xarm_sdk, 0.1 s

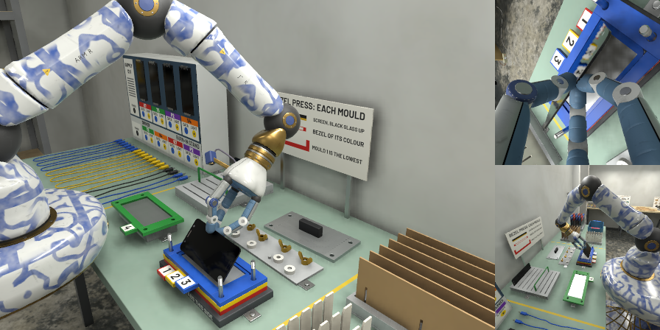R 389 -164 103, -69 -7 -72, 71 6 -70, 0, tips 0 -9 146, 5 4 145, -6 4 145. Base. Camera 96 -732 473, 51 78 -35, 83 -55 -2
arm.set_servo_cartesian([388.8, -163.9, 103.0, -135.8, 0.6, 95.1])
arm.set_gripper_position(0)
arm.move_thumb(0.0, -9.4, 145.8)
arm.move_index(5.4, 3.8, 145.4)
arm.move_middle(-5.7, 3.9, 144.9)
base.move(0.0, 0.0, 0.0)

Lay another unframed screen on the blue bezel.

arm.set_servo_cartesian([386.2, -164.6, 96.9, -136.2, 0.7, 95.1])
arm.set_gripper_position(29)
arm.move_thumb(0.0, 5.2, 137.1)
arm.move_index(-11.9, -6.9, 132.2)
arm.move_middle(10.3, -6.4, 133.2)
base.move(-0.1, 0.0, 0.0)
